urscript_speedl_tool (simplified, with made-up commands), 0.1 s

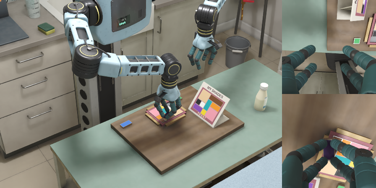R 108 1077 1299, 0 100 -1, -84 1 55, 4, tips 19 -10 131, 19 10 131, -19 10 132, -19 -10 132. L 256 979 1507, 0 100 0, -79 0 -61, 45, tips 18 31 131, 19 -31 131, -19 -31 131, -19 30 131. Base. Camera 1154, 0 61 80, 100 0 0

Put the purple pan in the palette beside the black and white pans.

right: speedl(in_tool([-0.151, 0.125, 0.008, -0.04, -0.04, 0.61]), a=5)
right: rq_move(255)
right: set_thumb([0.000, 0.000, 0.000])
right: set_index([0.000, 0.000, 0.000])
right: set_middle([0.000, 0.000, 0.000])
right: set_ring([0.000, 0.000, 0.000])
left: speedl(in_tool([0.000, 0.000, 0.000, 0.00, 0.00, 0.00]), a=5)
left: rq_move(152)
left: set_thumb([0.000, 0.000, 0.000])
left: set_index([0.000, 0.000, 0.000])
left: set_middle([0.000, 0.000, 0.000])
left: set_ring([0.000, 0.000, 0.000])
set_base([0.000, 0.000, 0.00])
